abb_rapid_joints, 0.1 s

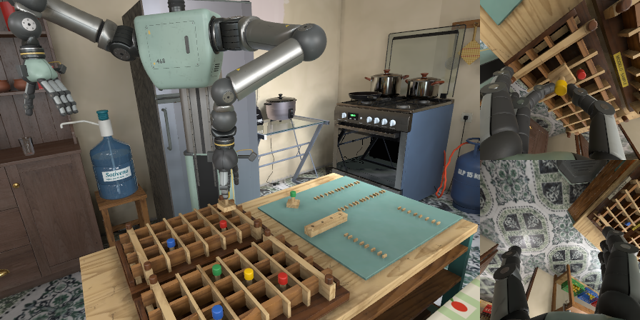R joints 133 45 -128 115 -74 24 63, 485 -269 442, 0 0 -100, 0 100 0, 126, tips 0 -75 145, 23 74 147, 0 74 147, -23 74 147. L joints 77 53 -107 113 -65 -15 -26, 411 251 160, -2 -5 -100, 99 13 -3, 15, tips 0 19 144, 23 -79 145, 0 -14 146, -23 -78 145. Torso joints 927. Base. Camera 1210 511 542, -92 -24 -32, -23 97 -6
T_ROB_R: MoveAbsJ [133.0,45.4,-127.8,114.5,-73.6,24.0,62.8], vmax, fine, tool0;
T_ROB_R: g_MoveTo 126.1;
T_ROB_R: Set_thumb [0.0,-75.3,145.1];
T_ROB_R: Set_index [23.0,73.7,146.7];
T_ROB_R: Set_middle [0.0,73.7,146.7];
T_ROB_R: Set_ring [-23.0,73.7,146.7];
T_ROB_L: MoveAbsJ [77.2,53.3,-107.3,113.0,-65.2,-15.0,-25.6], vmax, fine, tool0;
T_ROB_L: g_MoveTo 14.8;
T_ROB_L: Set_thumb [0.0,18.6,144.5];
T_ROB_L: Set_index [23.0,-78.8,145.0];
T_ROB_L: Set_middle [0.0,-13.9,146.1];
T_ROB_L: Set_ring [-23.0,-77.8,144.7];
Set_torso [927.4];
Set_base [0.0,0.0,0.0];

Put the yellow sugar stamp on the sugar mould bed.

T_ROB_R: Set_index [23.0,73.6,146.8];
T_ROB_R: Set_middle [0.0,73.6,146.8];
T_ROB_R: Set_ring [-23.0,73.6,146.8];
T_ROB_L: MoveAbsJ [76.4,45.7,-105.8,108.2,-65.2,-14.9,-24.7], vmax, fine, tool0;
T_ROB_L: g_MoveTo 0.3;
T_ROB_L: Set_thumb [0.0,1.0,137.2];
T_ROB_L: Set_index [23.0,-78.6,145.1];
T_ROB_L: Set_middle [0.0,13.0,133.0];
T_ROB_L: Set_ring [-23.0,-77.9,144.6];
Set_base [0.0,-0.1,0.0];
